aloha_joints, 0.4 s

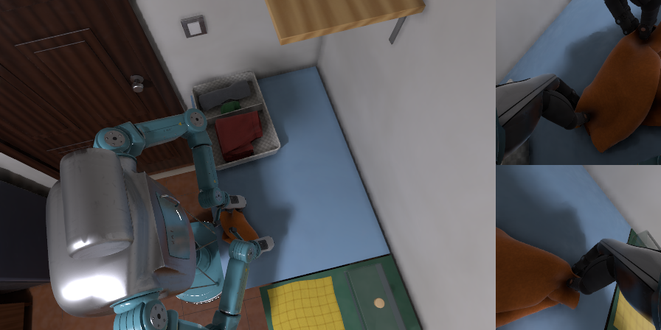R joints 22 28 -55 112 10 -85 58, 367 -116 825, -21 1 -98, 98 0 -21, 7, tips 16 29 125, 22 50 125, 3 52 125. L joints 58 26 -105 114 22 -83 102, 318 63 820, -21 0 -98, -98 0 21, 6, tips 16 -30 124, 21 -50 125, 5 -51 125. Torso joints 381. Base. Camera 363 -256 2044, 5 37 -93, 95 -32 -7
[1.014, 0.449, -1.835, 1.992, 0.380, -1.446, 1.779, 0.06, 0.016, -0.030, 0.124, 0.021, -0.050, 0.125, 0.005, -0.051, 0.125, 0.391, 0.496, -0.961, 1.957, 0.179, -1.475, 1.020, 0.07, 0.016, 0.029, 0.125, 0.022, 0.050, 0.125, 0.003, 0.052, 0.125, 0.381, 0.000, 0.000, 0.000]

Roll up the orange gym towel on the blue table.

[1.017, 0.451, -1.832, 1.999, 0.382, -1.451, 1.778, 0.00, 0.018, -0.059, 0.113, 0.019, -0.032, 0.116, 0.005, -0.041, 0.120, 0.393, 0.497, -0.959, 1.964, 0.182, -1.481, 1.019, 0.00, 0.019, 0.060, 0.114, 0.019, 0.031, 0.116, 0.005, 0.041, 0.120, 0.381, 0.000, 0.000, 0.000]
